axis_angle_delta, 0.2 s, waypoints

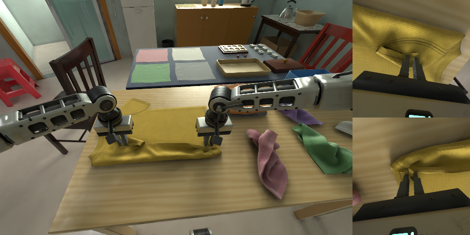R 417 -164 777, 0 0 -100, 1 100 0, 13. L 450 164 779, 1 0 -100, 1 100 0, 11. Base. Head -6 46. Camera 120 -8 1234, 69 -7 -72, -10 -99 0

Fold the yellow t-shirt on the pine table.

right position: -2.0 0.0 -0.2; rotation: 0.18 0.98 -0.05 0.9; gripper: 1.2
left position: -2.1 0.1 -0.2; rotation: 0.18 0.98 0.12 0.3
base: 0.0 0.0 0.0
head: -0.7 0.0
